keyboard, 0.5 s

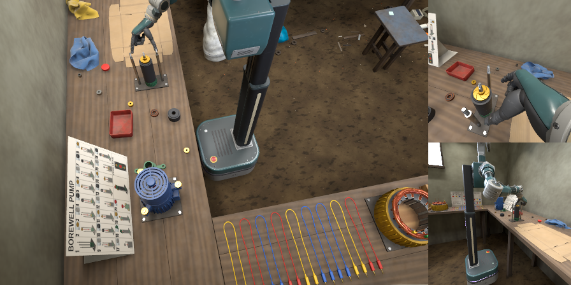R -298 1047 976, 9 86 -50, -99 1 -16, 65, tips 17 -8 124, 15 102 125, 6 43 74, -10 40 66, -22 39 59. Base. Camera 2036, 2 90 43, 100 -3 0

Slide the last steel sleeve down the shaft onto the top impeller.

> a4 f1 w1 x1 thumb -1 3 0 index 0 -3 1
